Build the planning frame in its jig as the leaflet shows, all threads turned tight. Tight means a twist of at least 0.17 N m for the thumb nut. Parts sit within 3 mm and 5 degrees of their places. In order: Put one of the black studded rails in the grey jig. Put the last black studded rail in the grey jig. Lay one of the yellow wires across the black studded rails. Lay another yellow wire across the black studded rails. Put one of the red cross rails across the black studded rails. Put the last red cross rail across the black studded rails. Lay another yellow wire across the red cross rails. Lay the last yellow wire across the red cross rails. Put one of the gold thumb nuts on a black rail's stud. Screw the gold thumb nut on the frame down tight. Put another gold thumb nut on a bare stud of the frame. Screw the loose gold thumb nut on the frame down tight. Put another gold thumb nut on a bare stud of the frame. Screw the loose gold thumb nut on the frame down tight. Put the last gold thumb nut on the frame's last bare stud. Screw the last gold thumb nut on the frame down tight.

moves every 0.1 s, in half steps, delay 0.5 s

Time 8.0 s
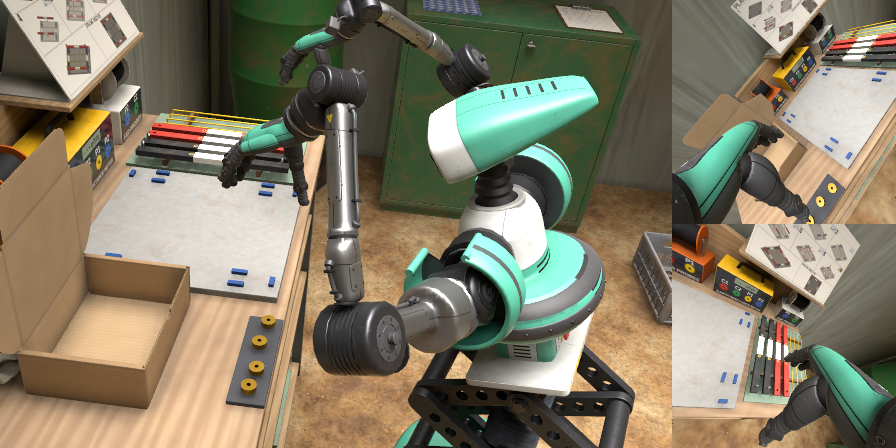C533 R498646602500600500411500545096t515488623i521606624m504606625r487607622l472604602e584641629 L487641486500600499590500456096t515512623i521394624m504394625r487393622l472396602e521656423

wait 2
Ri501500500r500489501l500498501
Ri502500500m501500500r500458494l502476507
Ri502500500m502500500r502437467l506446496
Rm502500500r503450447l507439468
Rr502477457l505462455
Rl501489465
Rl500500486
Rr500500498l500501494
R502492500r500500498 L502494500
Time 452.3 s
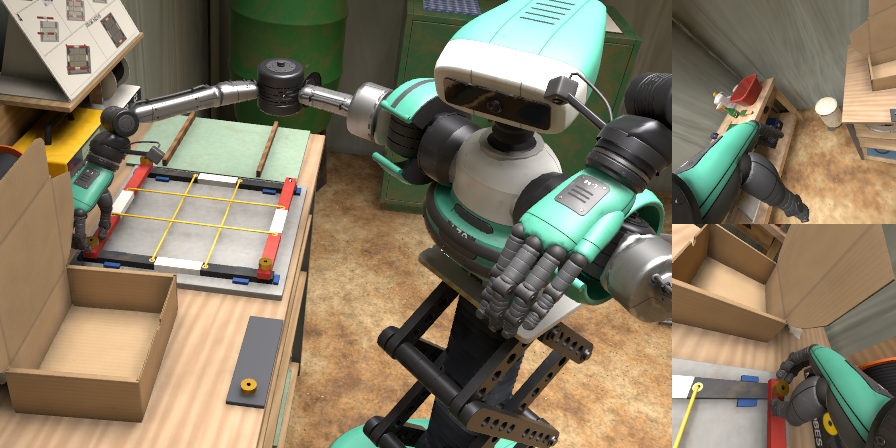C533 R405695520500600500457500410029t515524625i524569625m506569625r490541564l478540556e484642587 L560609392500600499580500560096t515512623i521394624m504394625r487393622l472396602e628627395

Rt500506500i500494500m500495500
R500500500t500506500i500490500
R500500500500502500500t500506500i500495500m500495500
R500500500500504500500t500500499i499495500m500495500
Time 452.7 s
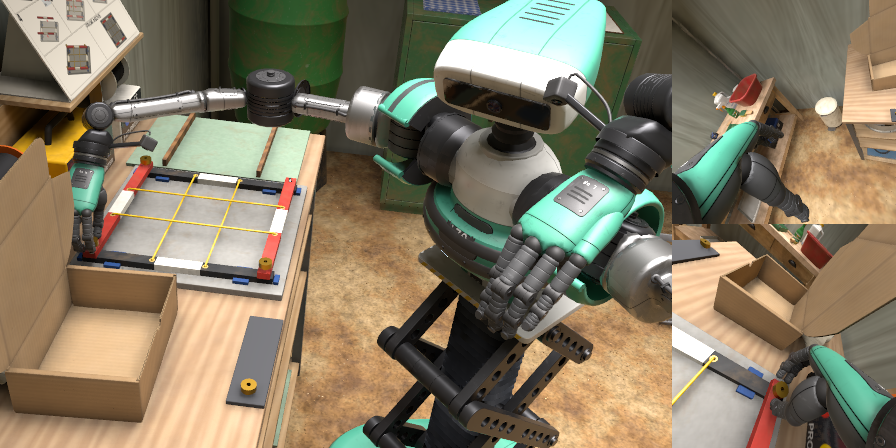C533 R405695520500600499487499401030t515524625i524569625m506569625r490541566l479540559e480644580 L559609392500600499580500560096t515512623i521394624m504394625r487393622l472396602e628627395

R500500502500508500500t501511497i499496499m500495498
R500500500500512500500t503528489i498487495m499488494r500500497l500500498
R500500500500516500500t505541480i497481491m499482490
R502498500500522500500t506540479i496481491m499481490r500500497l501500497
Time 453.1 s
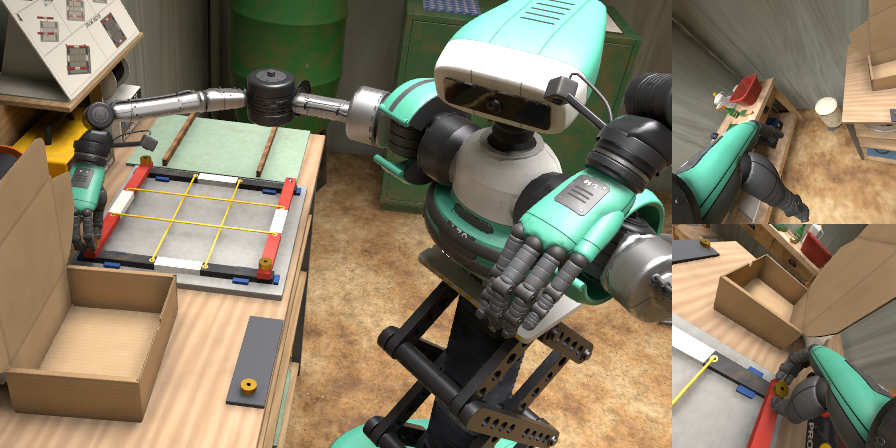C533 R405695520500600499487499401021t515529625i524564625m506565625r490540566l479540559e480644580 L559609392500600499580500560096t515512623i521394624m504394625r487393622l472396602e628627395

R502498500500526502500t506540479i496482492r500500497
R500498498500528502500t507539480m499480490l501501498e514488525
R500498500500528500500t507538481m500481491r500500497l500500498
R500498500500528500500t506535483i496484494m500482492l500500498
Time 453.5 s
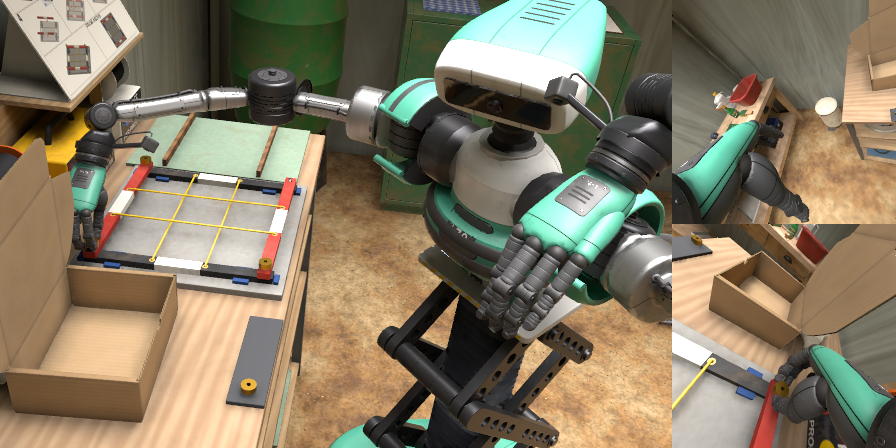C533 R405695520500600499481499402016t515531624i524561625m506563625r490540565l479540559e481644581 L560609392500600499580500560096t515512623i521394624m504394625r487393622l472396602e628627395

R500498498500528500500t506532485i496485494m500483492r500501497l500500498
R500498498500528500500t506530487i496487495m499483492l500501498
R500498500500526500500t505528488i496488495m500485493r500501498l500501498
R500498500500526500500t505527489r500501498l500501498
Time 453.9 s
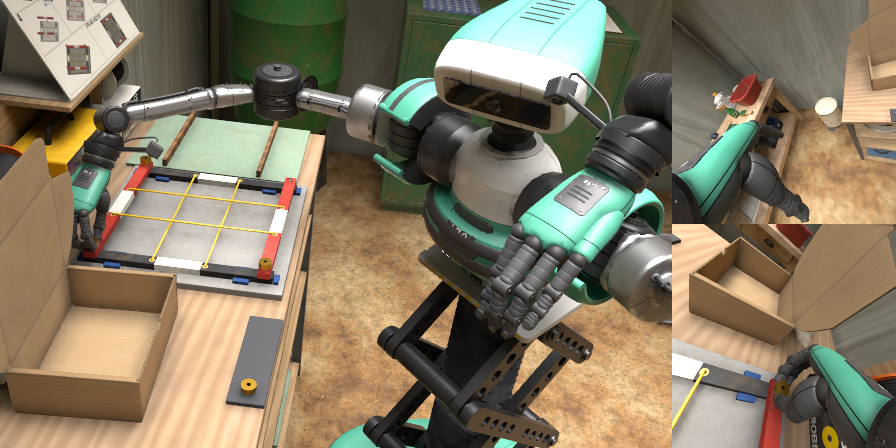C533 R405695520499600500463499407013t514533624i525559624m505563625r490540561l479540556e483643587 L559609392500600499580500560096t515512623i521394624m504394625r487393622l472396602e628627395

R500498500500528500500t505526490i497489496m499486494
R500498500500528500500r499501499l500501499
R500498500500528500500t506525490r499501499
R500498500500528500500
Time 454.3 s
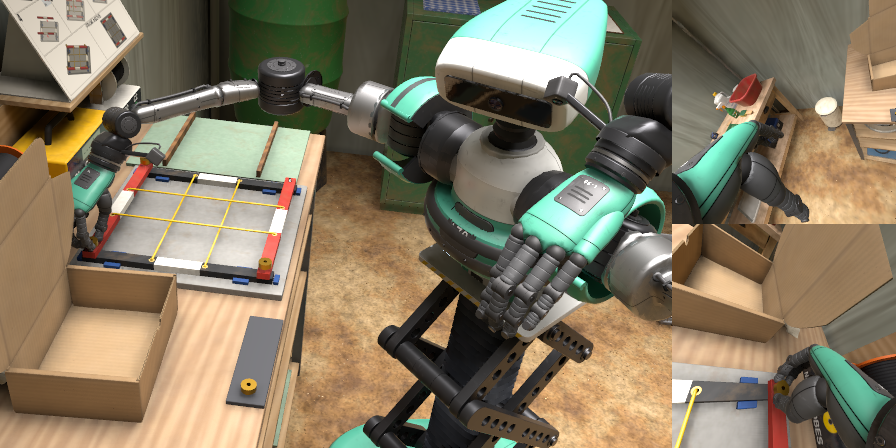C533 R405695520499600499445499417014t514533624i525559625m506564625r490541558l479540553e485642590 L559609392500600499580500560096t515512623i521394624m504394625r487393622l472396602e629627396

R500498500500528500500t506526490r500501499
R500498500500528500500t506528489i497488495m500485493
R500498500500524500500
R500498502500516500500
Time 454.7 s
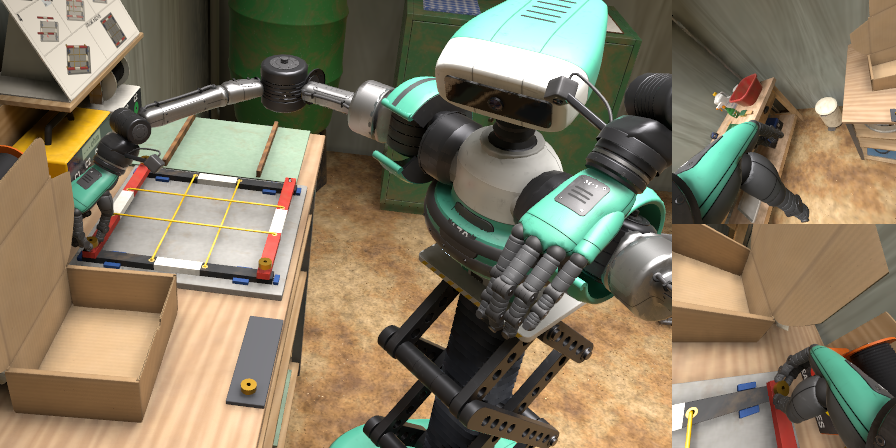C533 R405695520499600499429499429014t514532624i524560625m506564625r490542556l478542551e486641592 L560609392500600499580500560096t515512623i521394624m504394625r487393622l472396602e629627396

R498498502500512500500
R498498502500510500500m499483492
R498498504500508500500
R498498504500508500500
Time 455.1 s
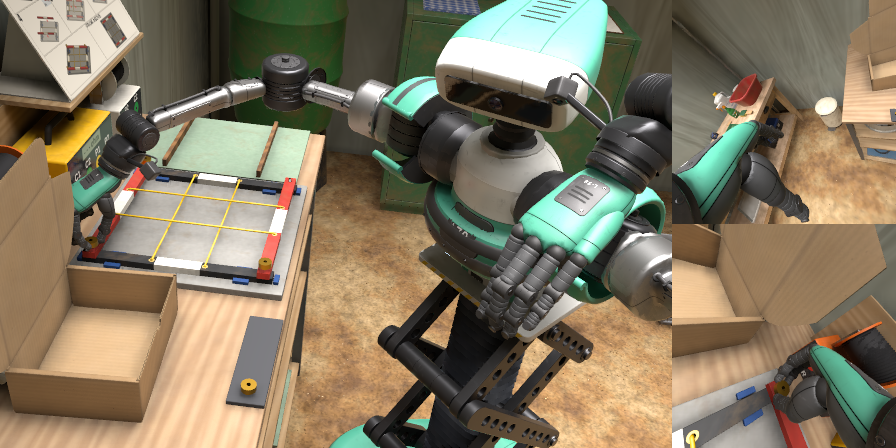C533 R405695520499600499416499445015t514532624i524559625m506564625r490543556l478542551e486641592 L560609392500600499580500560096t515512623i521394624m504394625r487393622l472396602e629627396

R498498504502510500500
R498498504502510500500t502525489
R498498504500510500500i498491497
R498498504500510500500e498492496
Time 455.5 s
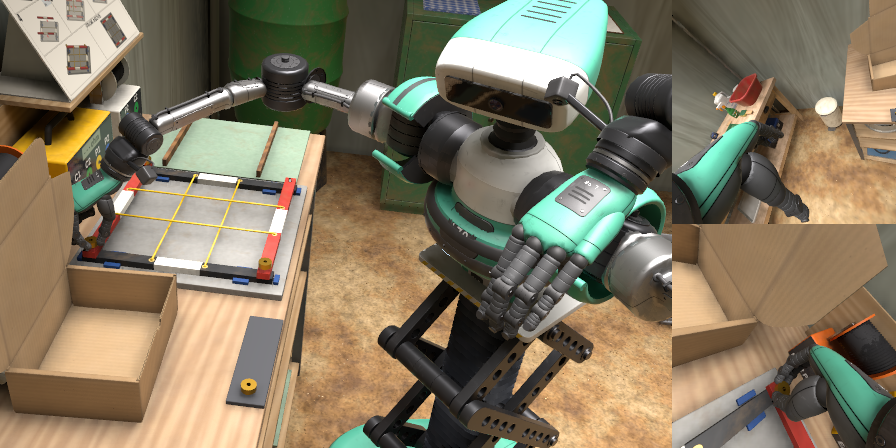C533 R405695519499600499411499454012t517534624i524558624m507564625r490543556l478542551e486641592 L560609392500600499580500560096t515512623i521394624m504394625r487393622l472396602e629627396

R498498506500510500500
R498498506500510500500t501524490i497492497
R500500502500500500500
hold
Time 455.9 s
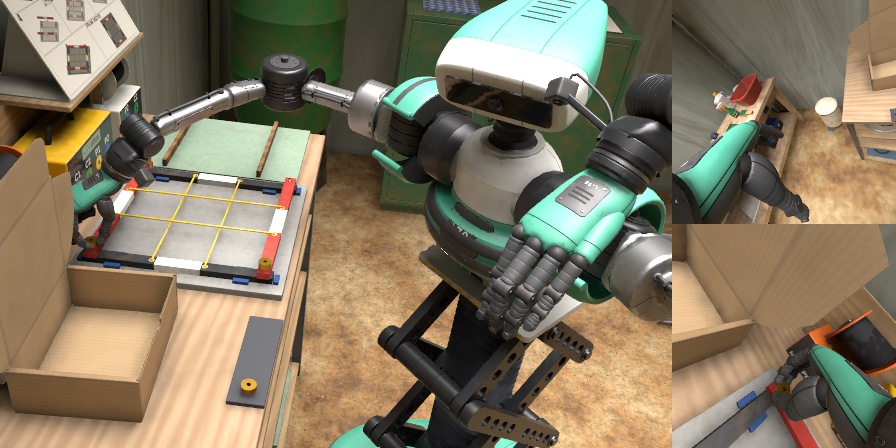C533 R405695519499600500408499460012t517534624i524557624m507564625r490543556l478542551e486641592 L560609392500600499580500560096t515512623i521394624m504394625r487393622l472396602e629627396

hold
hold
hold
R500500500500500500500
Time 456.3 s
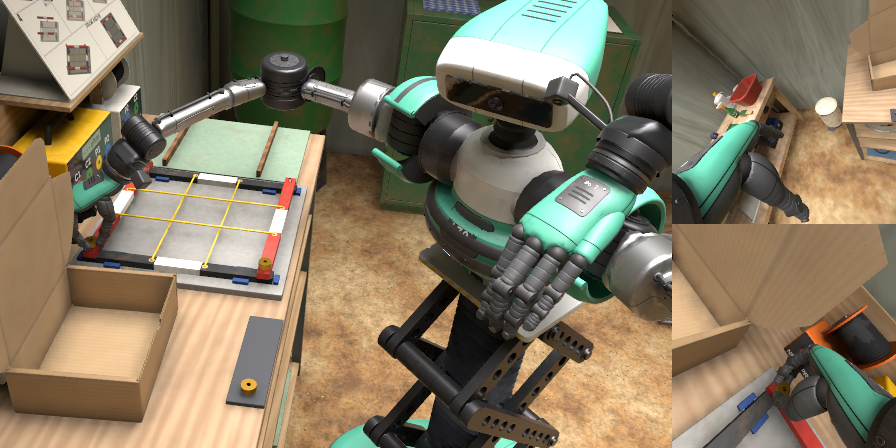C533 R405695519499600499406499466012t516534624i524557624m507565625r490543556l478542551e486640591 L560609392500600499580500560096t515512623i521394624m504394625r487393622l472396602e629627396

Rt501523490i499493497 L500498502
hold
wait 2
R500498502500498500500t501513496i499497499m499490496
R500498504502496498500t500501500i500499500m500499500
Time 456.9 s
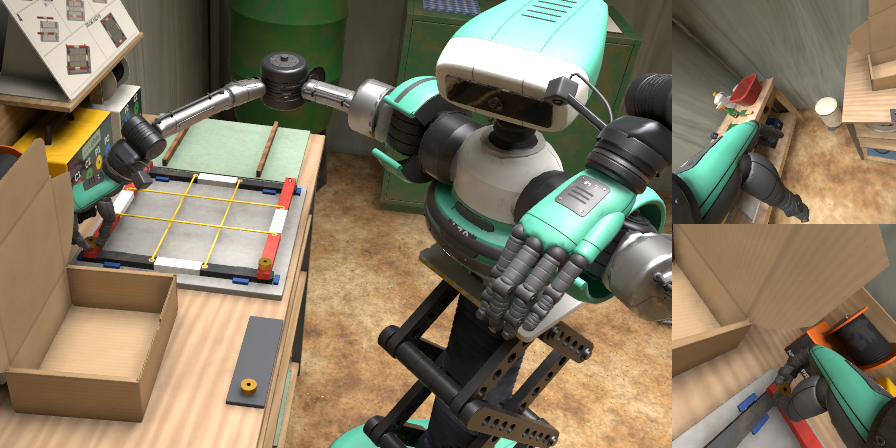C533 R405695519499600499407499464012t516534624i523557624m507565625r490543556l478542551e486640591 L560609392500600499580500560096t515512623i521394624m504394625r487393622l472396602e629627396

R500498504502494498500t500499500i500501500m500501500
R500498504500490500500t500499500i500501500m500501500
R498500504500480500500t500498500i500502500m500502500
R498498504500468500500t500498500i500502500m500502500
R498498506500452500500t499493500i500508500m500505500r500499502l500499501
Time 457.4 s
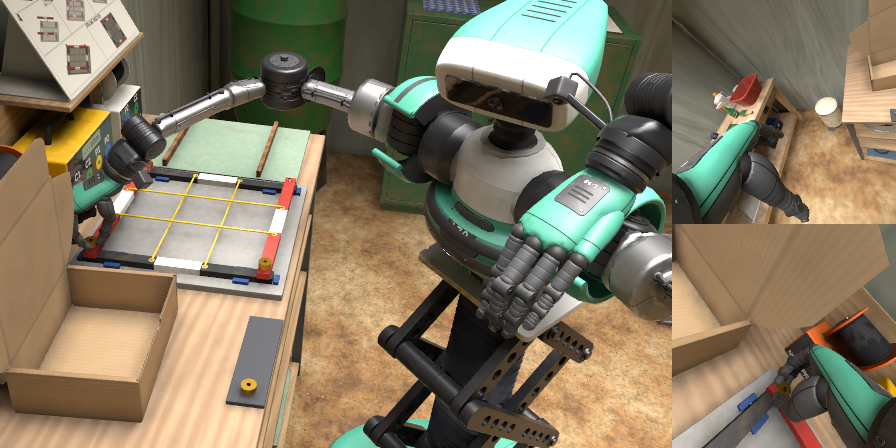C533 R405695519499600499407499463013t516533624i524557624m506565625r490543556l478542551e486640591 L559609392500600499580500560096t515512623i521394624m504394625r487393622l472396602e629627396

R498498506498444500500t499493500i500510500m500503500r500498506l501498505
R498498504498462500500t499495500i499510500m500501499r500499504l500499503
Ri499505501m500499500r500498504l501498505
Ri499500501m500499500r500499505l500499504
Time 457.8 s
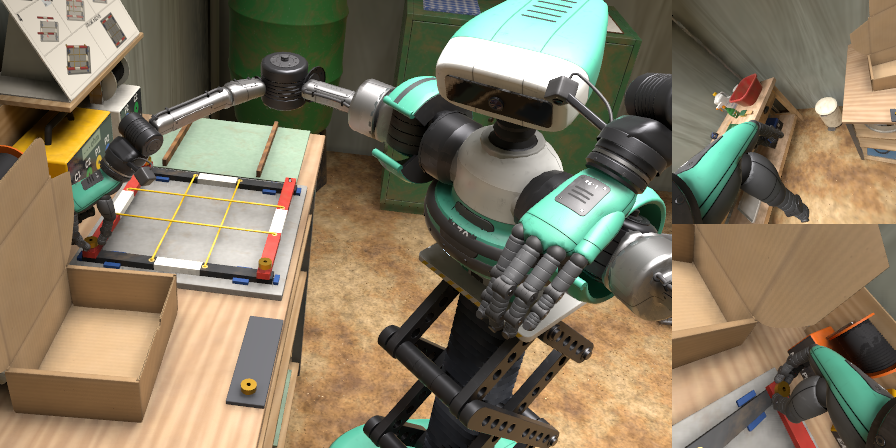C533 R405695519500600500412500453018t516531624i524560625m506567626r490543556l478542551e486640592 L560609392500600499580500560096t515512623i521394624m504394625r487393622l472396602e629627396

hold
Rt500502500i500498500m500497500r500500504l500500503
R498500500t500508500i500493500m500492500
R498500498t500510500i500494500m500490500l501500501
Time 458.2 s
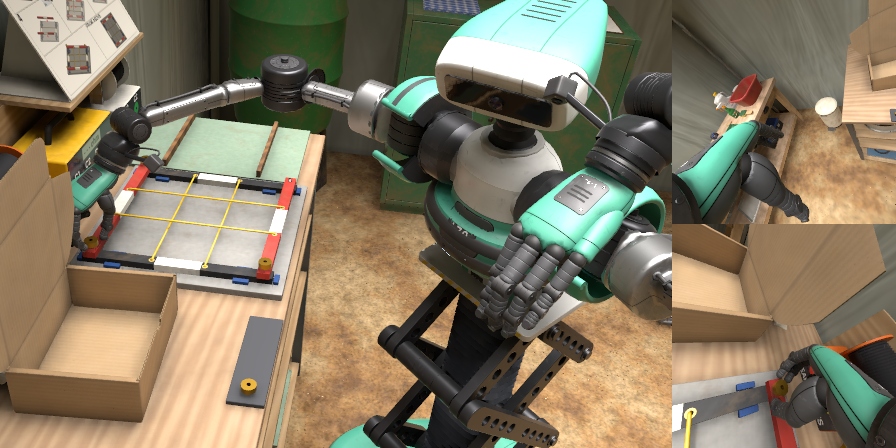C533 R404695520499600499430499428031t515524624i524571625m506570625r490541560l478540554e486641592 L559609392500600499580500560096t515512623i521394624m504394625r487393622l472396602e629627396

Rt500506501i500494500m500495500
R500500500t500498500i500494499m500501499
Rt502515495i499492497m500492496r500501498l500500499
Rt504530487i498486495m499484493r500500497l500500497
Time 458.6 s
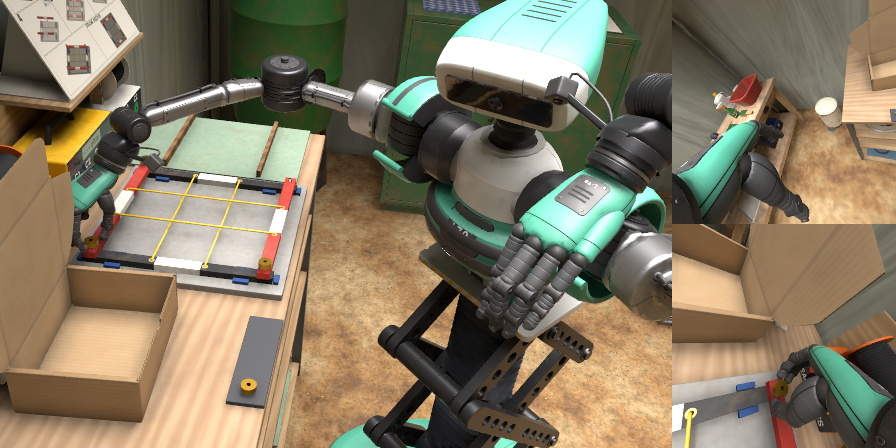C533 R404694520499600499430499428029t515525624i523569626m506568625r490540566l478539559e486641592 L560609392500600499580500560096t515512623i521394624m504394625r487393622l472396602e629627396

Rr500500497
Rt504530487i498487495r500500497l501500497
Rt504531486i497486494m500484492r500500497
Rt504533484i497484494m500483492r500500497l501501498
Rt505535482i497483493m499482491r500500497l500500498
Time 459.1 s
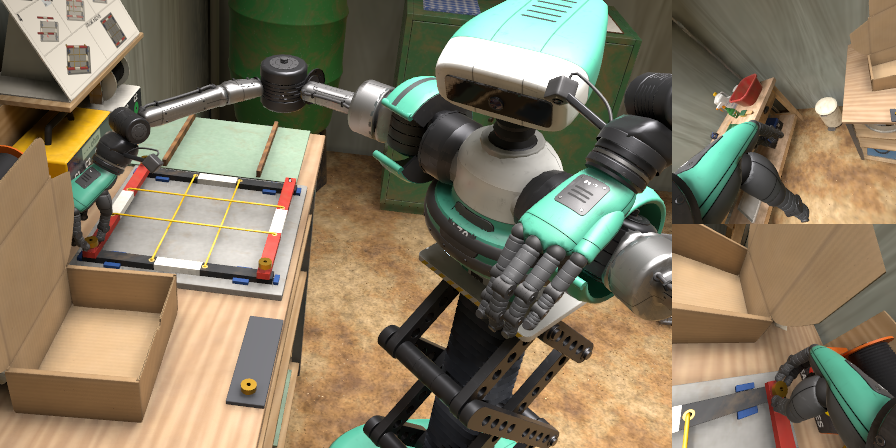C533 R404695520499600499430499428018t515530624i524562625m506563625r490540566l479539559e486641591 L559609392500600499580500560096t515512623i521394624m504394625r487393622l472396602e629627396

Rt503529487i497486495m499485493l500500498
Rt503525490i497488496m499487494r500501497l500500498
Rt503527488i497487495m500486493l500501498
Rt504530487i498485495m500485493l500501498
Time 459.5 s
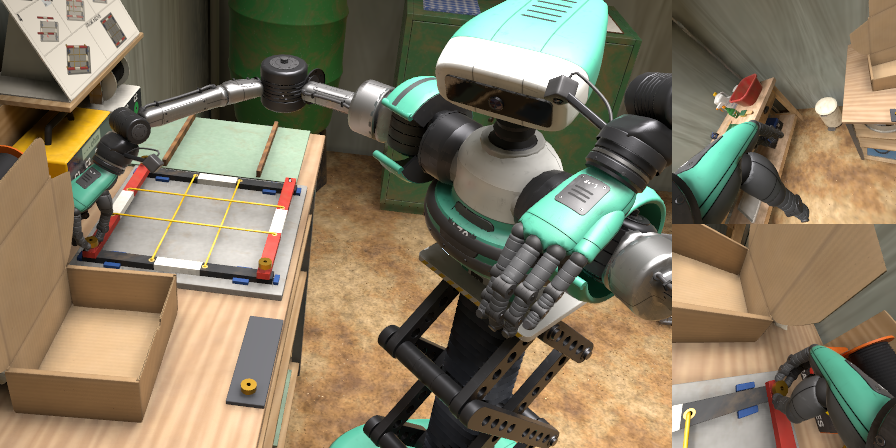C533 R404695520499600499430499428015t515532624i524562625m506562625r490540561l479539556e486641591 L559609392500600499580500560096t515512623i521394624m504394625r487393622l472396602e629627396

Rt504531486i498485494r500501499
R500498498500502500500l500501499
R500498498500508500500t502523491i497489496m500488495r499501499l500501499
R500498498500512500500t502521492i497491497m500489496r499501499
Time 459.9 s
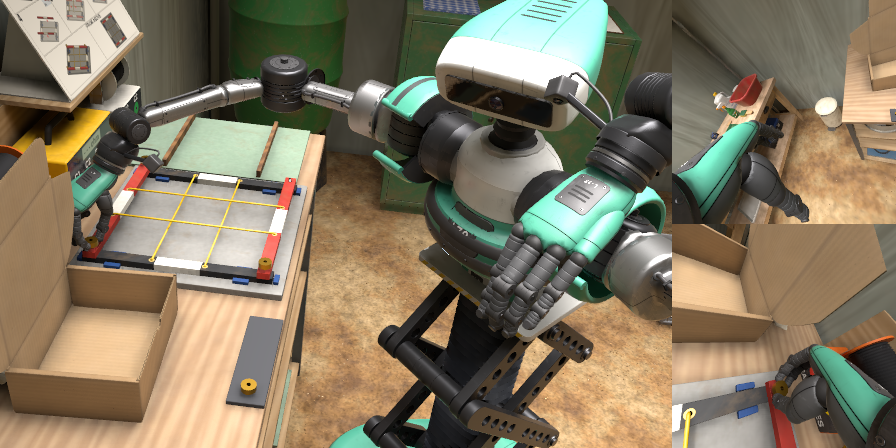C533 R404695520499600499430499428015t515532624i524562625m505562625r490540558l479540553e486641591 L560609392500600499580500560096t515512623i521394624m504394625r487393622l472396602e629627396

R500498498500514500500
R500498500500514500500t503521493i498492497m499490496r500501499
R500498500500514500500t504524491i498490497m499488495
R500498500500514500500t505528489i498488496m499486494
R500498500500514500500t507532486i497486495m499484493
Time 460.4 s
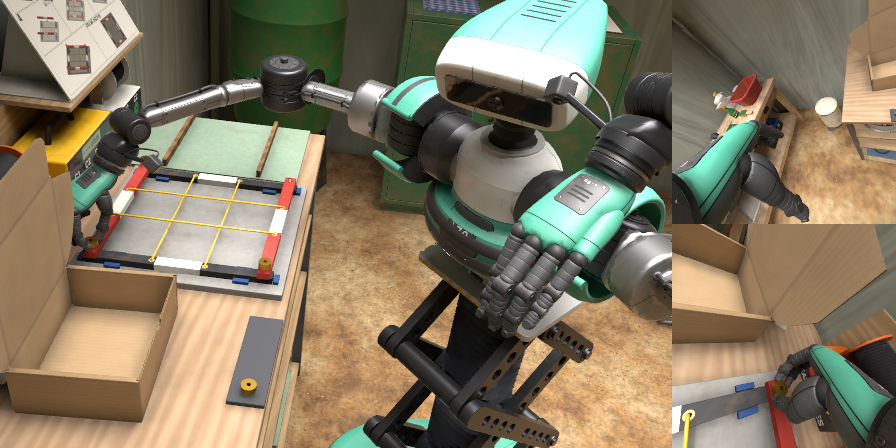C533 R404695520499600499428499430014t515532624i525561625m506562625r490542557l478541551e486641592 L559609392500600499580500560096t515512623i521394624m504394625r487393622l472396602e629627396

R500498500500516500500
R500498500500516500500m499484492
R500498500502514500500
R500498500502514500500
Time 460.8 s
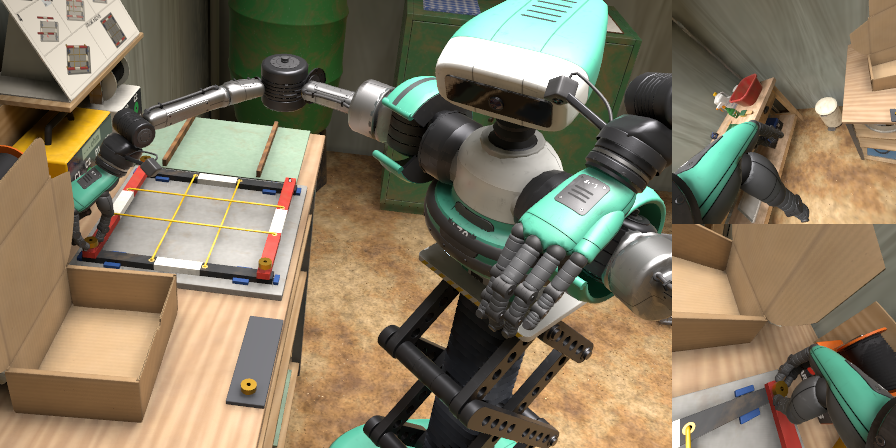C533 R404695520499600499422499438015t513531624i524561625m506562625r490543556l478542551e486641592 L559609392500600499580500560096t515512623i521394624m504394625r487393622l472396602e629627396

R500498502500512500500t509531487m501485493
R500498502500510500500
Rt510530487i498488495
R500498500500506500500t510529488m499486493
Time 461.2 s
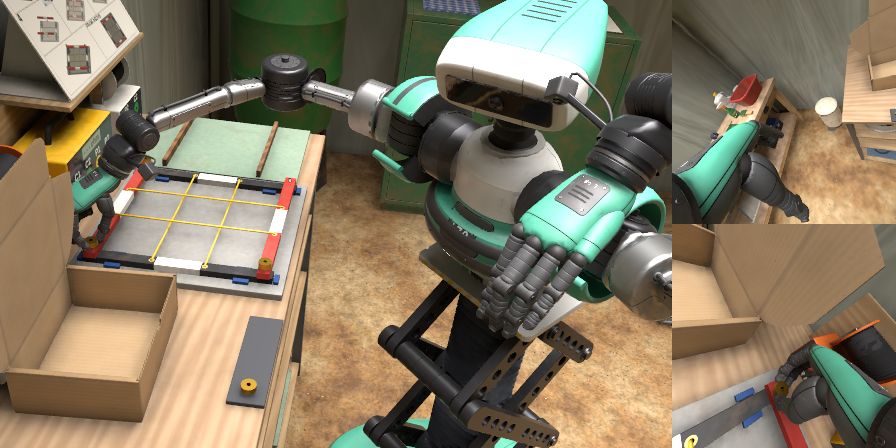C533 R404695520499600499415499447014t512532623i524560625m505562625r490543556l478542551e486641592 L560609392500600499580500560096t515512623i521394624m504394625r487393622l472396602e629627396

R500498500500506500500
R500498500500506500500t509528489m498486494
R500498500500506500500
R500498500500510500500t510529488e498492496
